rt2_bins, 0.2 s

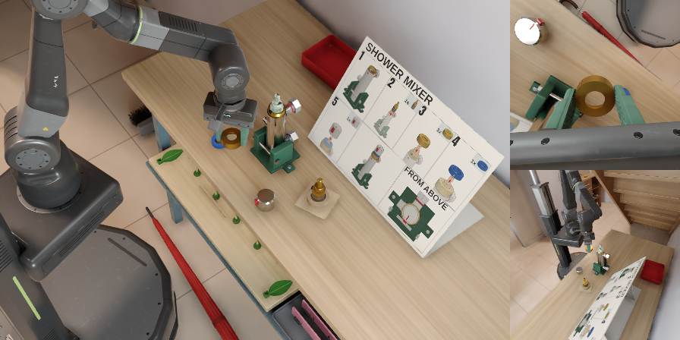R 351 -335 123, 0 1 -100, -38 92 1, 48. Camera -406 -968 1368, 47 35 -81, 60 -80 0

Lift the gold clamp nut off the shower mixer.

0 125 124 93 128 128 62 167
